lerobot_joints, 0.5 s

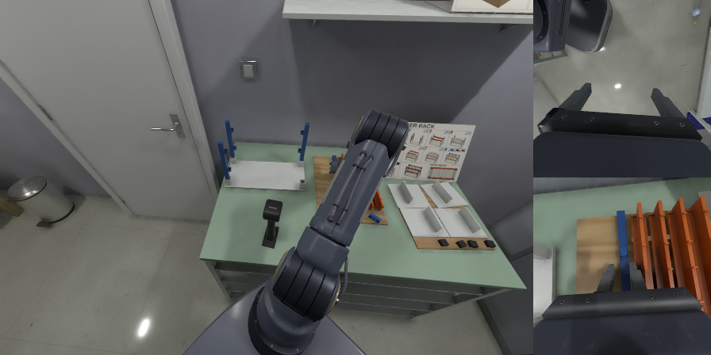R joints 75 37 0 86 61 12 95, 264 -757 39, 37 -45 -82, -77 -64 0, 26. L joints 43 -29 -22 123 -21 67 -39, 89 441 253, 0 0 -100, -34 94 0, 110. Torso joints 413. Base. Head -45 48. Camera 25 -56 742, 47 -47 -75, -71 -71 0
{"right_j1.pos": 74.7, "right_j2.pos": 37.1, "right_j3.pos": -0.2, "right_j4.pos": 85.9, "right_j5.pos": 61.3, "right_j6.pos": 11.6, "right_j7.pos": 94.9, "right_grip.pos": 24, "left_j1.pos": 42.8, "left_j2.pos": -29.4, "left_j3.pos": -21.9, "left_j4.pos": 123.1, "left_j5.pos": -20.7, "left_j6.pos": 67.2, "left_j7.pos": -38.8, "left_grip.pos": 100, "t1.pos": 413.3, "forward.pos": 0.0, "left.pos": 0.0, "turn_left.pos": 0.0, "pan.pos": -45.1, "tilt.pos": 48.3}

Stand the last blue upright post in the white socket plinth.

{"right_j1.pos": 76.3, "right_j2.pos": 38.7, "right_j3.pos": 2.1, "right_j4.pos": 85.5, "right_j5.pos": 62.5, "right_j6.pos": 10.3, "right_j7.pos": 92.7, "right_grip.pos": 24, "left_j1.pos": 42.8, "left_j2.pos": -29.5, "left_j3.pos": -21.9, "left_j4.pos": 123.1, "left_j5.pos": -20.7, "left_j6.pos": 67.2, "left_j7.pos": -38.8, "left_grip.pos": 100, "t1.pos": 412.9, "forward.pos": 0.0, "left.pos": 0.0, "turn_left.pos": 0.0, "pan.pos": -44.9, "tilt.pos": 48.3}
